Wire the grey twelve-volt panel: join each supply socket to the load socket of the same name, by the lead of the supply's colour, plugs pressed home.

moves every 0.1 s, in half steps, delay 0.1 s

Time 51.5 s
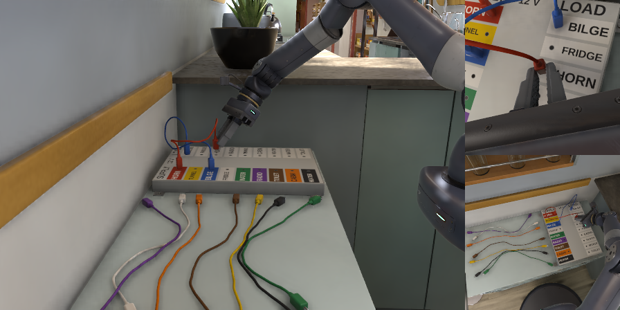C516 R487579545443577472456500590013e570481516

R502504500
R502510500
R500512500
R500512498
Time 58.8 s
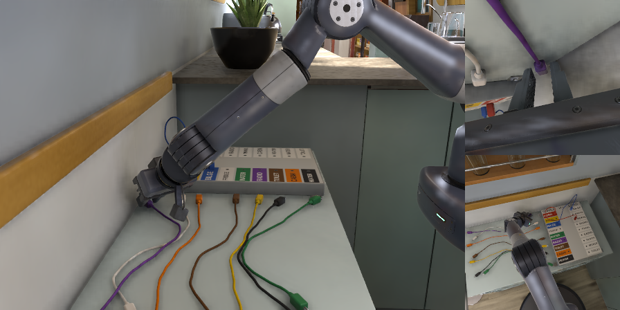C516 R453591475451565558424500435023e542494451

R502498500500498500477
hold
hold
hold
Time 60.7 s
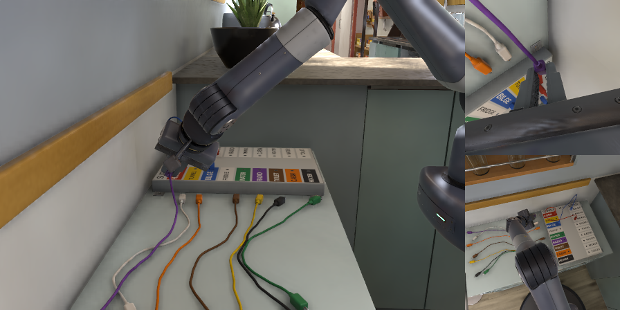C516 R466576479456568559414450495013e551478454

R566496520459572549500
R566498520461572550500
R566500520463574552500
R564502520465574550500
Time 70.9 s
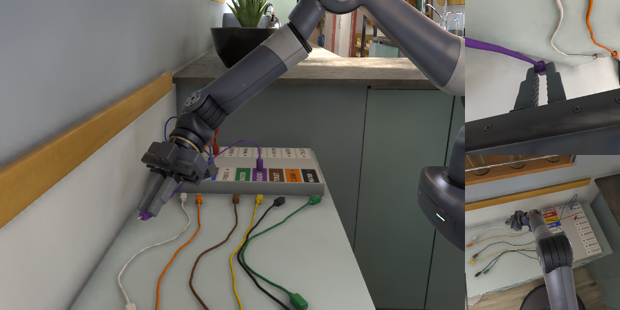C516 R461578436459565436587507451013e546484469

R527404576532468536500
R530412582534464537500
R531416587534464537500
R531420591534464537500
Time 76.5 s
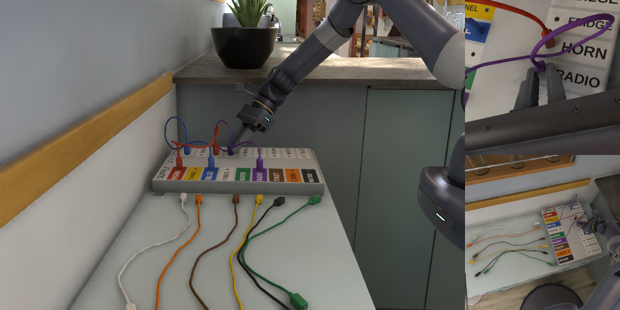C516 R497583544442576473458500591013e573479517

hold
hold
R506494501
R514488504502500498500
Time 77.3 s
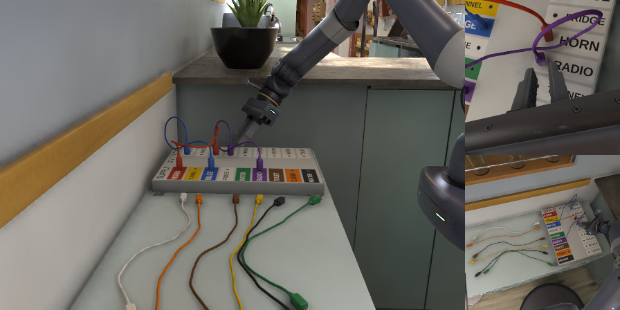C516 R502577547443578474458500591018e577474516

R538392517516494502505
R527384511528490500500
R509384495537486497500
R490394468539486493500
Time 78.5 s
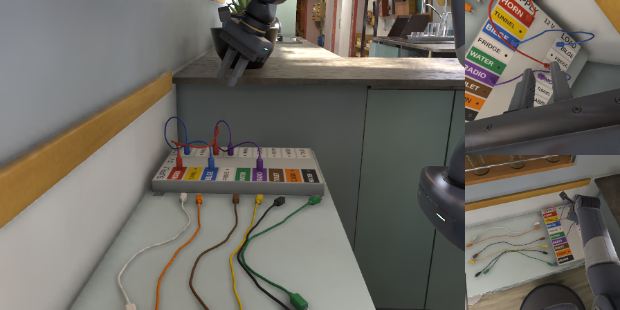C516 R491534516457588520431454555023e589449477

R444524400535484478500
R446532404535484478500
R453548409533484476500
R462568419531486476500
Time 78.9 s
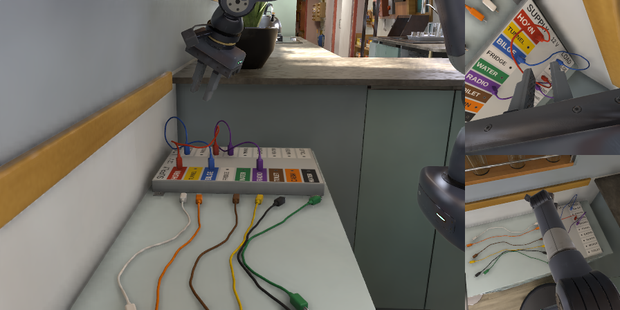C516 R479539494467586539418454533023e575455467

R470588432532486474500
R483602445530486472500
R493606459530486472500
R498602469528486469500
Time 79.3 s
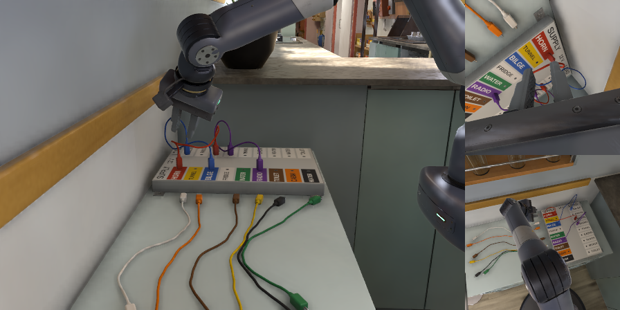C516 R472558478479580556407467513023e558470455

R499592476526488467500
R500576482526490467500
R502554486522490471500
R503534492515494478500
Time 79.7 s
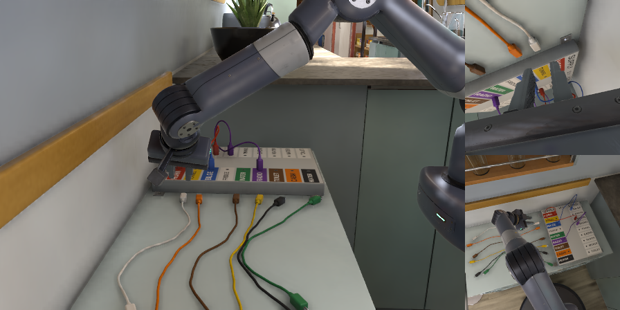C516 R471578472492570571401489500023e545490447

R502516496507496489500
R502506500502498496500
hold
R502498502500500500500
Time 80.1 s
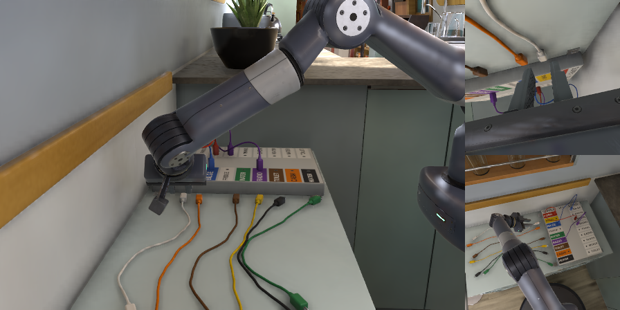C516 R472583471497565576400500496023e542498444

hold
R501500506
R500502516
R500506530
R500512546
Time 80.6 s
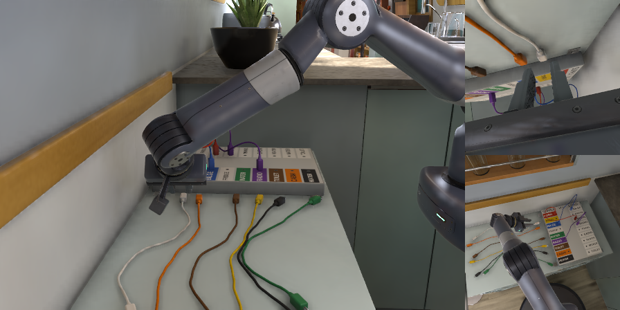C516 R472583472497565576400500496023e541498445

R502520551
R501528538
R501528520
R501520508
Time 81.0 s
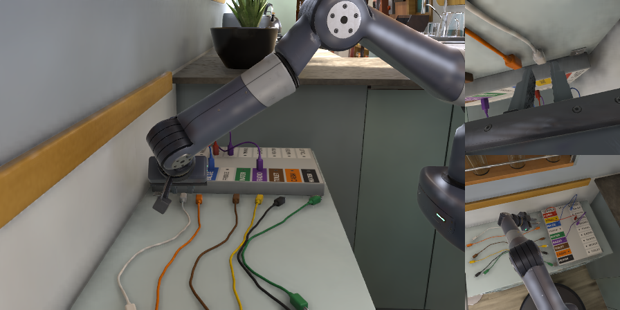C516 R471588481497565576400500496023e540499449

R500510502
hold
hold
R502498500500500500477
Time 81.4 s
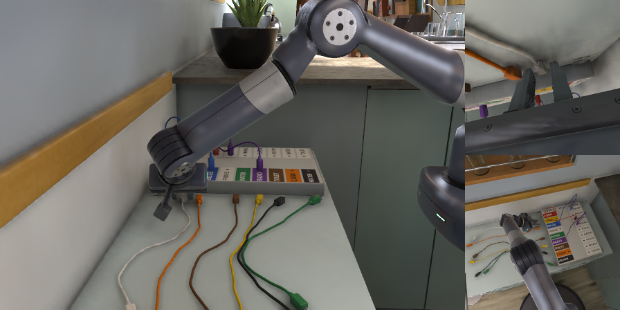C516 R471591482497565576400500496023e539501450

hold
hold
hold
hold
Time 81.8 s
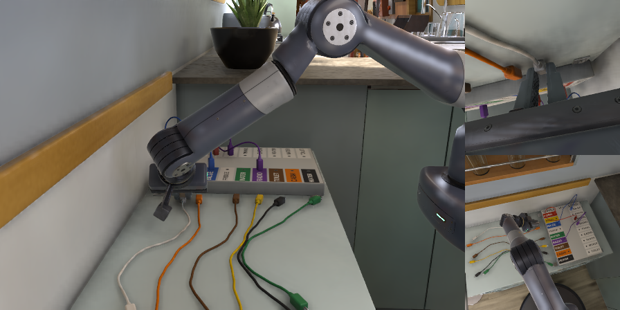C516 R471591482497565576400500496013e539501450

hold
R502494500
R502490498
R501480496
R501472496500502502500
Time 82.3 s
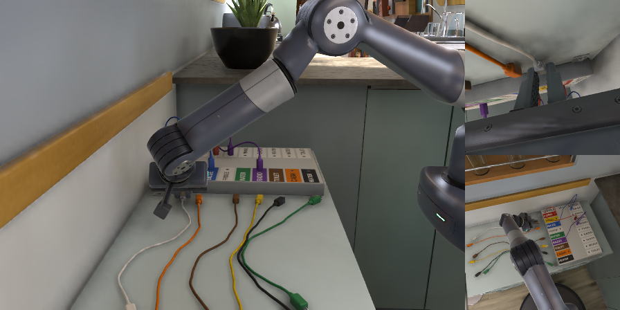C516 R471590482497565576400500496013e539501450

R502464496499508510500
R505458495497516522500
R508456497495532542500
R514458502490546559500
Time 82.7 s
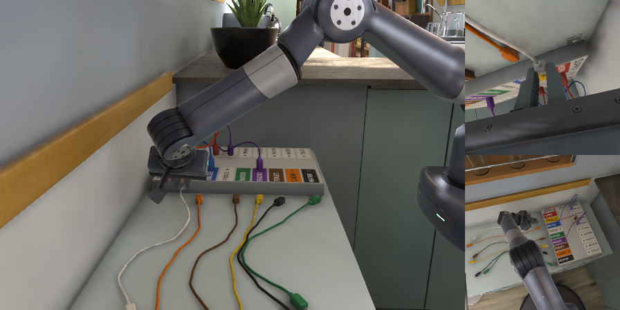C516 R472582481496566575401488505013e541496449

R523468509489554567500
R530478514487558569500
R536486519487560569500
R540490521487562569500
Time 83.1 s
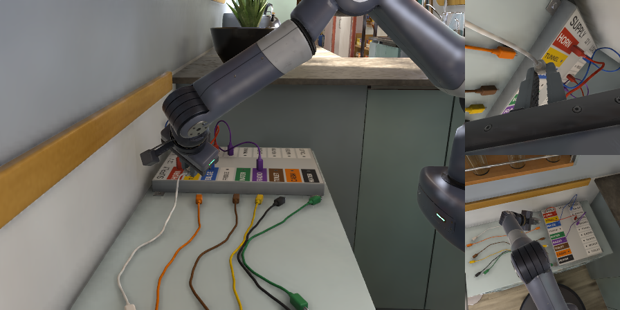C516 R477576483492569572429446545013e547485451

R539496523485562569500
R537500523483562568500
R537502523483562566500
R537502525483564566500
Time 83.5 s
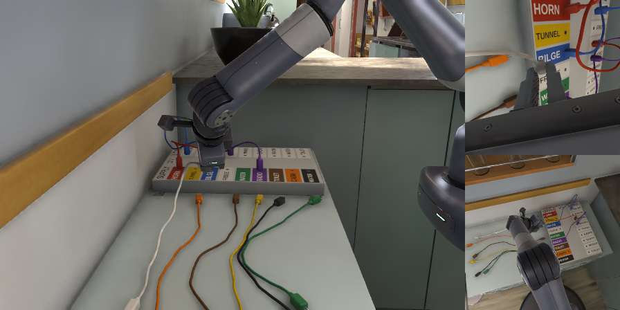C516 R485576487489573568491431572013e552476455

R535504525481564566500
R535504527482564564500
R535504529480566562500
R530504530480566562500
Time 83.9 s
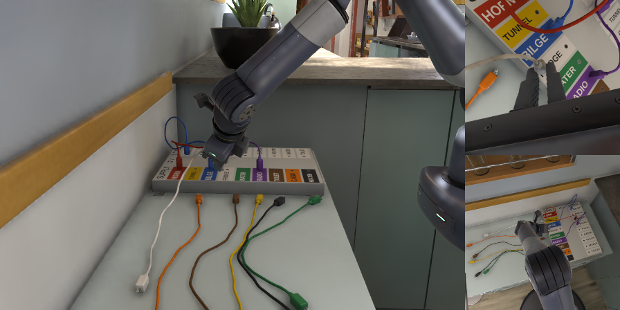C516 R492577493485575564556453568013e557470459

R526504536480564560500
R519504539481560554500
R511504540485544538500
R503504541491524521500
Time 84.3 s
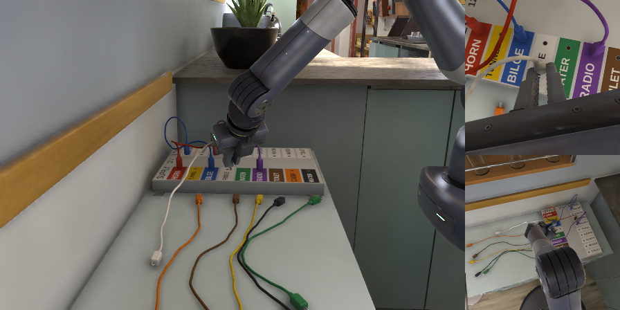C516 R497578501482578560593493537013e560467464

R495504540497510510500
R493504537
R494502531
R495502524
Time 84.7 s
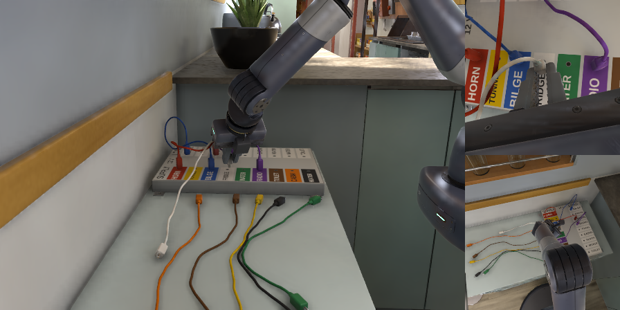C516 R496579509481578560595500530013e560467469

R496500516
R497500510
hold
R502498502
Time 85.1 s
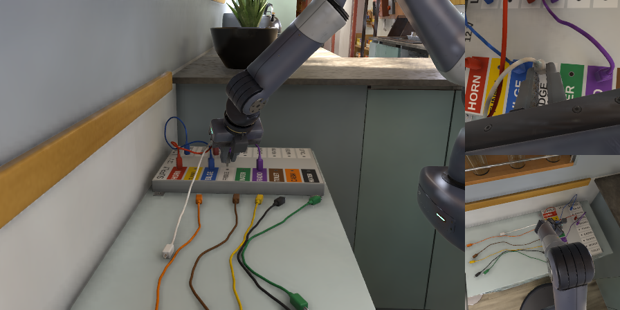C516 R495580512481578560595500530013e559468472

hold
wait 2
R502504498
R502510498
R502514498
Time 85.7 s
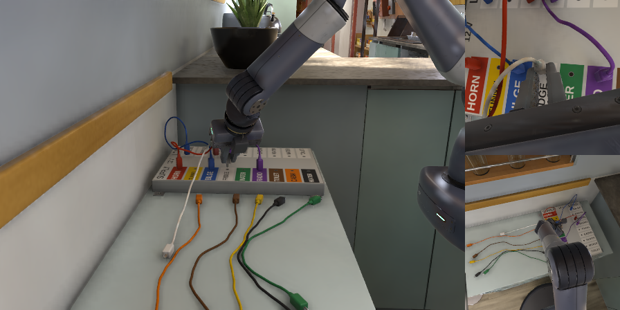C516 R495580512481578560595500530013e559469472

R502514500
R502514500
R502514498
R502512500
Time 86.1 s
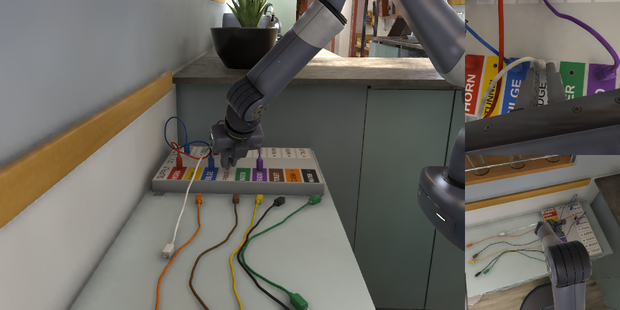C516 R495583512481578560595500530013e557470472

R502510500
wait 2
R502504500
R502506500
R502510500
R502512500
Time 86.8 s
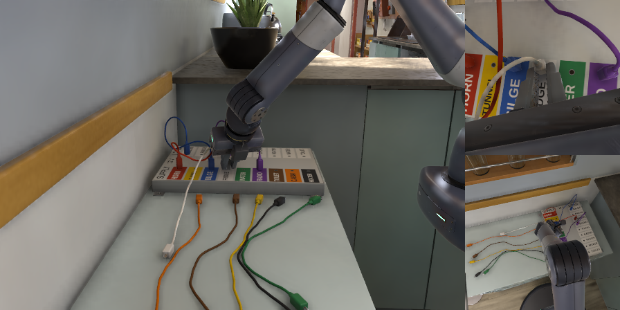C516 R495584512481577560595500530013e557471472

hold
hold
R502508500
R502502500
R502500500
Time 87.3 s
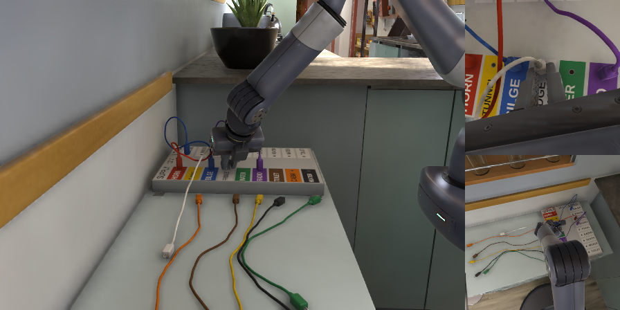C516 R495584512481577561595500530013e557471472

hold
R502498500
hold
hold
